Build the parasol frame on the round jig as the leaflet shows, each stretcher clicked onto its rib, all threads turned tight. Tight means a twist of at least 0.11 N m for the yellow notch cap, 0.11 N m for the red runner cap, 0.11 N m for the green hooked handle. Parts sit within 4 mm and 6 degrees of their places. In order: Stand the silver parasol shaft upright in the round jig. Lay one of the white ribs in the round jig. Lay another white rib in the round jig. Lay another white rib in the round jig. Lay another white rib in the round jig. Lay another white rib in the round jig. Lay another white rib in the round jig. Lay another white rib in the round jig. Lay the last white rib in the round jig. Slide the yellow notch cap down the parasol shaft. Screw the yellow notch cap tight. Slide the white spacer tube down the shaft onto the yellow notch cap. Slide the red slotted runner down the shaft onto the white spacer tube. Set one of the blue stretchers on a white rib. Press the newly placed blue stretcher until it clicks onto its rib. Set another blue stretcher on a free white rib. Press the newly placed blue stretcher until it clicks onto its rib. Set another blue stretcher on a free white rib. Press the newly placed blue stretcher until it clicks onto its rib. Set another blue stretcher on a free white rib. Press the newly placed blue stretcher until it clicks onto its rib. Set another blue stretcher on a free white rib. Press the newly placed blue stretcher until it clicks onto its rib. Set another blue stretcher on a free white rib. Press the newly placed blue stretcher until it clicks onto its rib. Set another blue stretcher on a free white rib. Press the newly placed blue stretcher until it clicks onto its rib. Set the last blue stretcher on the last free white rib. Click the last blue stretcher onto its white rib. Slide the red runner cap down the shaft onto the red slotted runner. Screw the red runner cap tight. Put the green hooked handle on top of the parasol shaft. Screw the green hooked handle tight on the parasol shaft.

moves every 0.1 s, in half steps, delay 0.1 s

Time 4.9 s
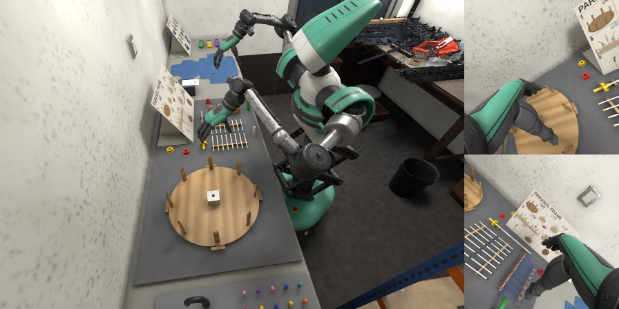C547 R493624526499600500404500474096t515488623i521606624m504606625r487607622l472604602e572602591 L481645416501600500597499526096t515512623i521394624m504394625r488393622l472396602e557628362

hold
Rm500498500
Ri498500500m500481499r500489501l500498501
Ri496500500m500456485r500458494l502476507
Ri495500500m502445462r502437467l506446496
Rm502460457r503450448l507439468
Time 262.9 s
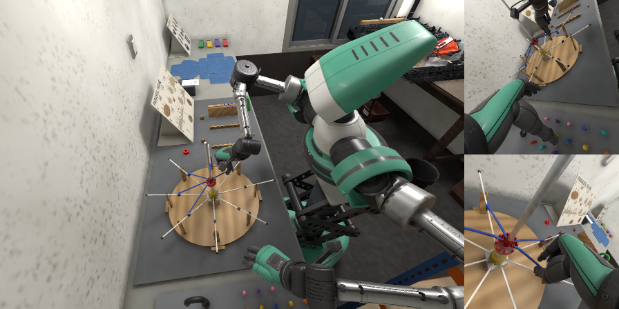C547 R489672391499600500427499568004t515532625i515559627m507544574r490540566l479539560e509606456 L523664297500600500568500427096t515512623i521394624m504394625r488393622l472396602e620610273

R501484508498480501500t500500499i500502499
R501482515496466501500t500499500i500503499
R503490520494448502500
R503494525493436503500i500503498
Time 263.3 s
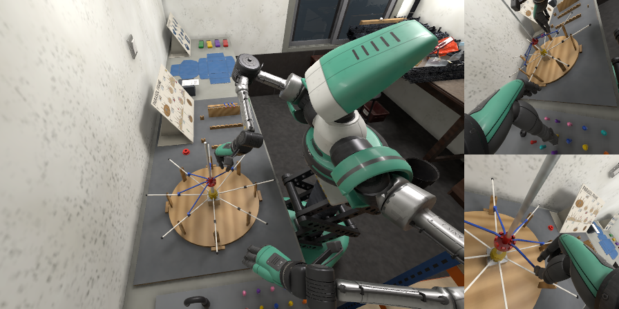C547 R489669393499600498416500554004t515533624i516559627m507544574r490540566l479539560e511602461 L523664297500600500568500427096t515512623i521394624m504394625r488393622l472396602e620610273

R504498528492430501500e535508607
R506498528491428499500e544516609
R508500527491428499500e552526607
R507502525494428500500
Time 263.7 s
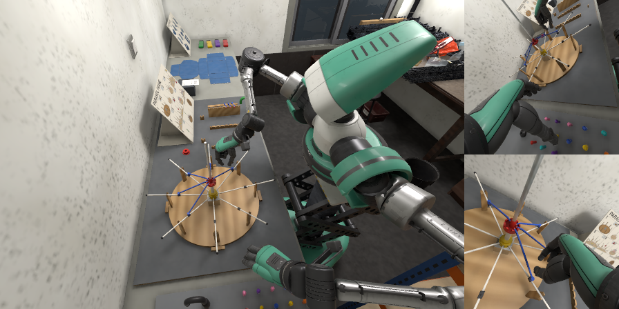C547 R490669399501600492400501505006t515532625i516561625m507544574r490540566l479539560e518604483 L523664297500600500568500427096t515512623i521394624m504394625r488393622l472396602e620610273

R509504524494428502500
R511506524497428503500
R514508520498428505500
R517510515496428506500
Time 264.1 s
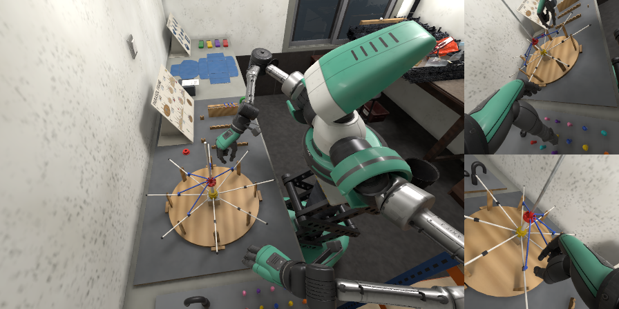C547 R492670404503600491411499453006t515532625i516561625m507544574r490540566l479539560e530612501 L523664297500600500568500427096t515512623i521394624m504394625r488393622l472396602e620611273

R518514508494430507500e534520534
R518514502495434508500
R518512495497448508500
R516510492497464503500
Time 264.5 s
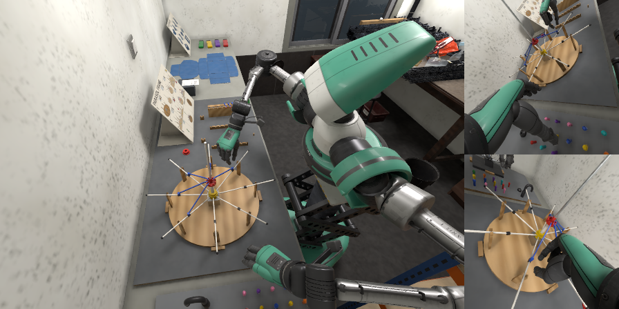C547 R496673405503599489444493417006t515532625i516561625m507544574r490540566l479539560e538617509 L523664297500600500568500427096t515512623i521394624m504394625r488393622l472396602e620611273

R510506494496482501500
R504502499498494501500
hold
hold
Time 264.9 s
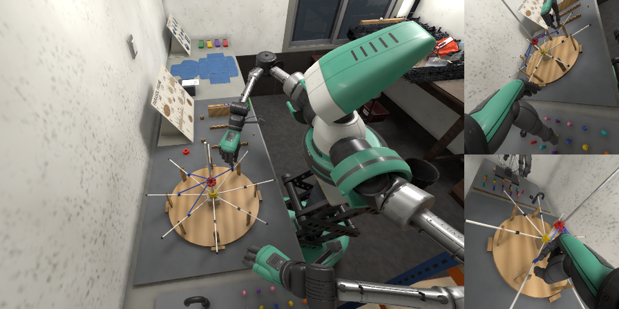C547 R498674404503599488455491411006t515532625i516561625m507544574r490540566l479539560e538618509 L523664297500600500568500427096t515512623i521394624m504394625r488393622l472396602e620611273

R502504499
R502508499502500499500
R502514499
R503516501
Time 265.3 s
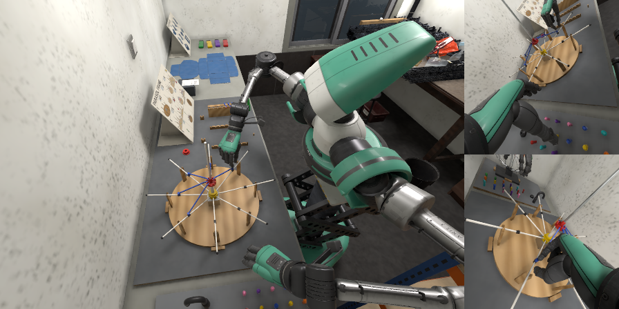C547 R498675404503599489455492411006t515532625i516561625m507544574r490540566l479539560e538618509 L523664297500600500568500427096t515512623i521394624m504394625r488393622l472396602e620611273

R501518502
R501522504
R501524504
R501526504
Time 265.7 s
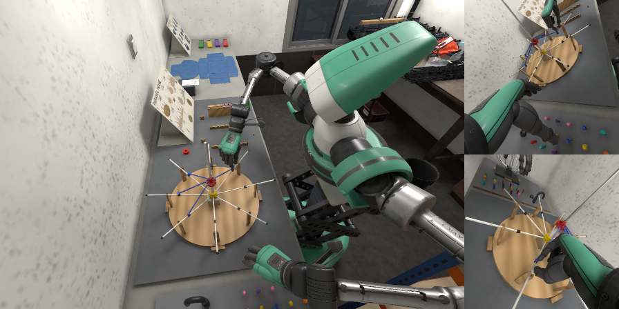C547 R498676403502599488455490411005t515532625i516560625m507544574r490540566l479539560e537619509 L523664297500600500568500427096t515512623i521394624m504394625r488393622l472396602e620611273

R501522504
R502516506i499502502
R501506504
R501494504i499502502
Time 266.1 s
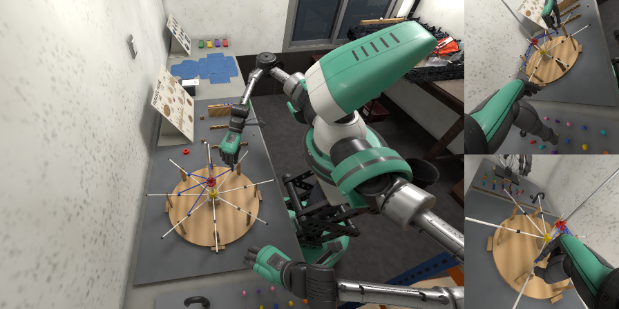C547 R498676403502599487455490411005t515532625i516561625m507544574r490540566l479539560e538619509 L523664297500600500568500427096t515512623i521394624m504394625r488393622l472396602e620611273

R501488502i499502501
R500484500
R502488499i500499499
hold
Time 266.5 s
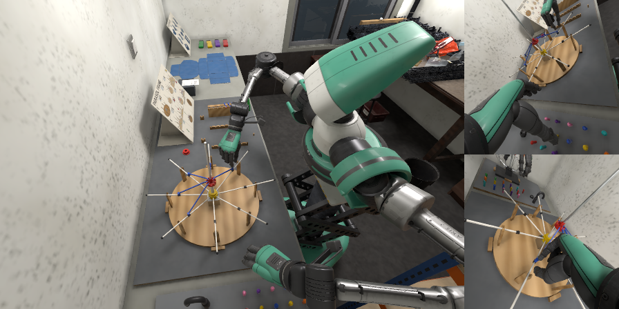C547 R498674404503599489455491411006t515532625i515563627m507544574r490540566l479539560e538619509 L523664297500600500568500427096t515512623i521394624m504394625r488393622l472396602e620611273

hold
hold
R495488515t500501500i500499500
R492474535500502500500
R486466570503508501500t500501500
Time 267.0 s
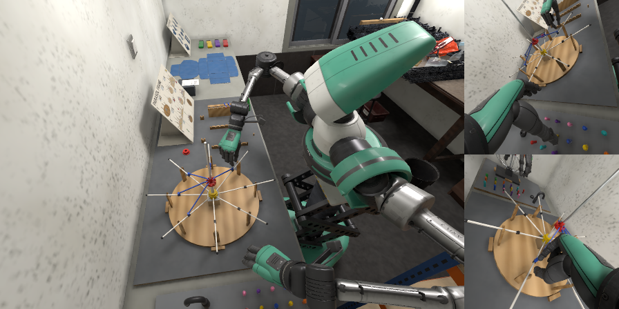C547 R498673405503599489455492411005t515532625i515561626m507544574r490540566l479539560e539619510 L523664297500600500568500427096t515512623i521394624m504394625r488393622l472396602e620611273

R484466603507514502500
R483474624509522501500
R485484634513528499500
R487492638515530499500
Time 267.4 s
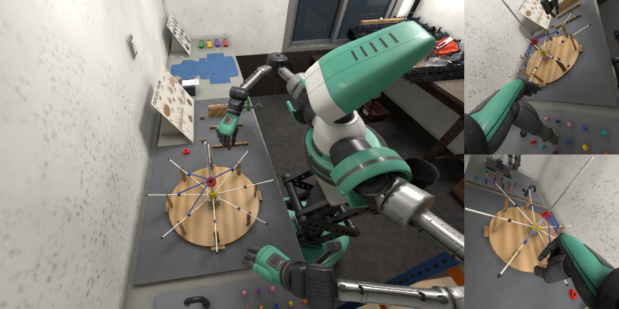C547 R495666424501600492446494416004t515533625i515560626m507544574r490540566l479539560e555624518 L523664297500600500568500427096t515512623i521394624m504394625r488393622l472396602e620611273

R487496640516530498500
R487500640515530499500e576540507
R488504642515532499500e567542502 Le501494502
R490508641513532499500e561538498
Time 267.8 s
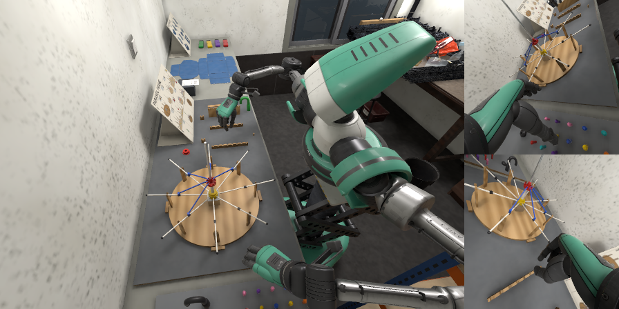C547 R493665454501600501429502430004t515533625i515560626m507544574r490540566l479539560e573632522 L523664297500600500568500427096t515512623i521394624m504394625r488393622l472396602e620611273

R492510640511530502500e558528495
R494516641510530505500e555526492
R494518641509530507500e557524491
R496522641508532510500e551520489
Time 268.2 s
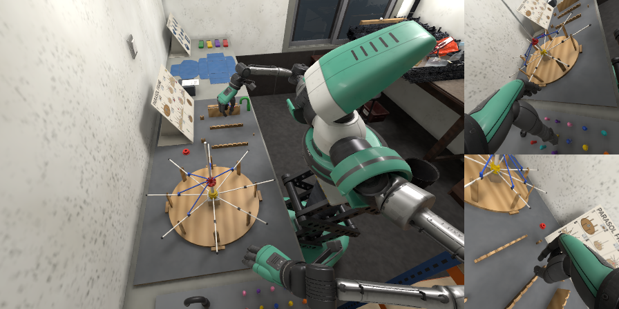C547 R491667484501600508415505448004t515533625i515560626m507544574r490540566l479539560e586639521 L523664297500600500568500427096t515512623i521394624m504394625r488393622l472396602e620610273

R495526639509532512500e543520488
R497532636509530514500e536516488
R498540636509530514500e530518489
R501552630511528511500e526514490
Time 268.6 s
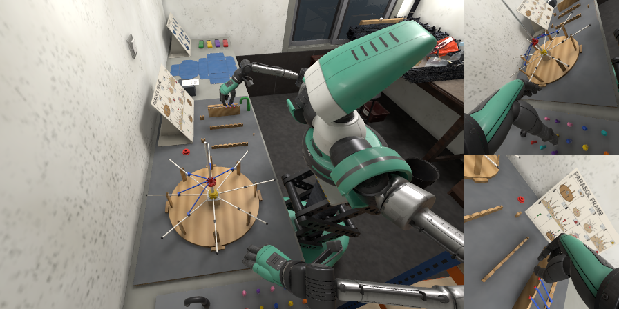C547 R490673513496599513405500468004t515533625i515560626m507544574r490540566l479539560e596643518 L523664297500600500568500427096t515512623i521394624m504394625r488393622l472396602e620610273

R503560619510524509500e512512493
R504562595507516506500
R506556566503510503500
R503534535
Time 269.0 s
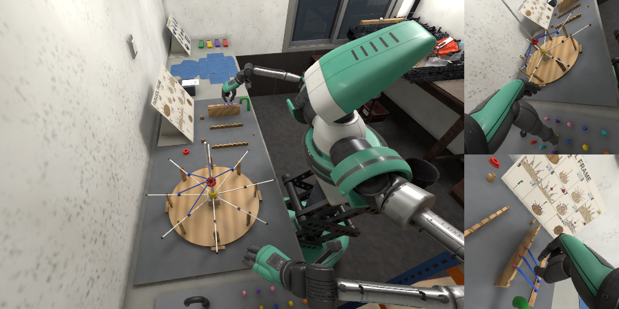C547 R491685538492598519401495485004t515533625i515560626m507544574r490540566l479539560e599646517 L523664297500600500568500427096t515512623i521394624m504394625r488393622l472396602e620610273

hold
R500500500503500501500
hold
hold
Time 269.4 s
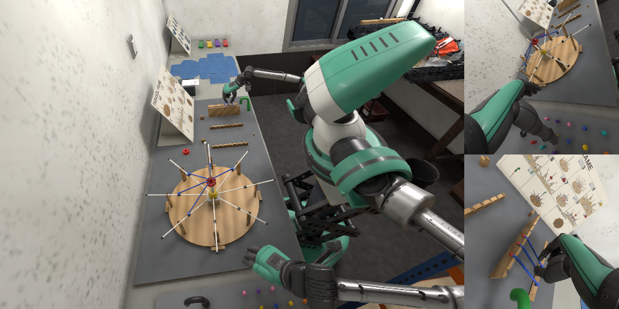C547 R491689543492598520401495486004t515533625i515560626m507544574r490540566l479539560e599646517 L523664297500600500568500427096t515512623i521394624m504394625r488393622l472396602e620610273

R499506503
R497514503
R498518505
R500520504
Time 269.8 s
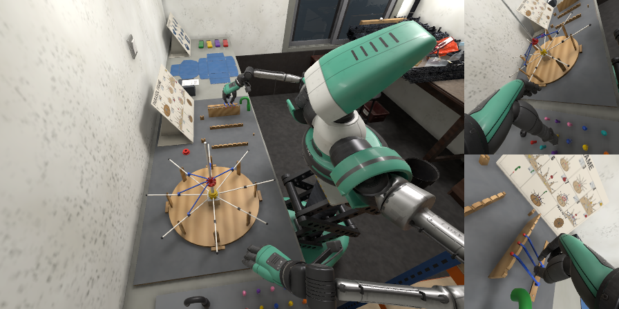C547 R491691543492598520401494487004t515533625i515560626m507544574r490540566l479539560e599646517 L523664297500600500568500427096t515512623i521394624m504394625r488393622l472396602e620610273

R499518503
R499514503t500504500i500496500
Rt500506500i501494500
Rt500506500i501494500
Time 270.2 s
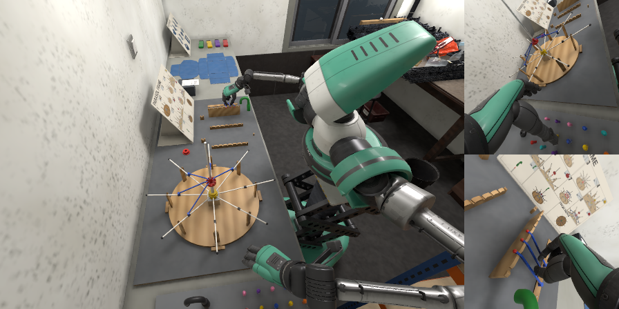C547 R491694544492598520401495487003t515534625i516559626m507544574r490540566l479539560e599646517 L523664297500600500568500427096t515512623i521394624m504394625r488393622l472396602e620610273

Rt500506500i501493500
R500498500t500503499i500497499
R499488498t501504498i501496498m500500498r500500498l500501498e501508497
R499472492t501505498i501497498m500500497r500500497l500500497
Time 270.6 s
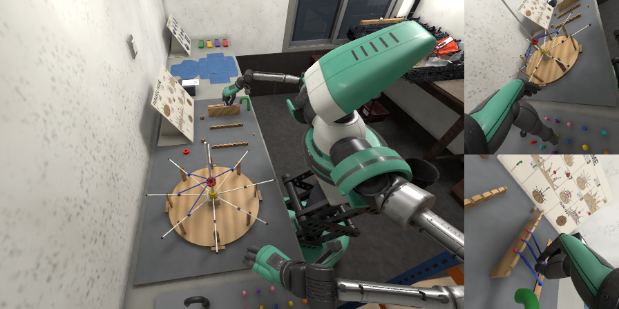C547 R491694544492598520401494487000t515538625i516553626m507544574r490540566l479539560e599646517 L523664297500600500568500427096t515512623i521394624m504394625r488393622l472396602e620610273

R498450473499502498500i500499499m500500497
R500432449498508494500t501506498i500500499m500500497r500501498l500500498
R501424418496518489500i500500499m500500497r499501498e496484506
R505424395494526485500e482482509
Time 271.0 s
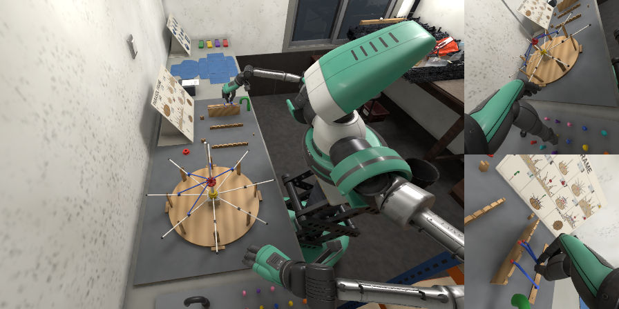C547 R491685538494598520401496489000t515537625i517551625m507544570r491540563l479539557e599645517 L523664297500600500568500427096t515512623i521394624m504394625r488393622l472396602e620610273

R509430383492532479500i500500499l500501499e465480514
R514440379489536476500
R515448377486540473500
R518454373481540473500
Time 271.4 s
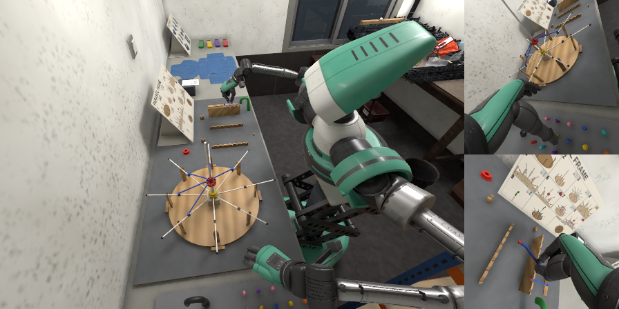C547 R493670514510599514401509511000t515537625i517551625m507544568r490541561l478540555e593641520 L523664297500600500568500427096t515512623i521394624m504394625r488393622l472396602e620610273

R519460371482540475500
R521464370481542479500
R522468367483542483500
R524472367487540488500
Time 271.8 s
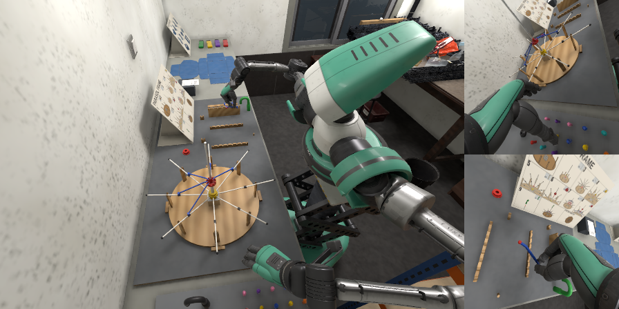C547 R498662487528596495411527537000t515537625i517551625m507544568r490541561l478540555e577632522 L523664297500600500568500427096t515512623i521394624m504394625r488393622l472396602e620610273

R525476364491540493500
R524480362495540498500
R523484360501538504500e387434456 Le500500500
R522486361508538505500e375418430
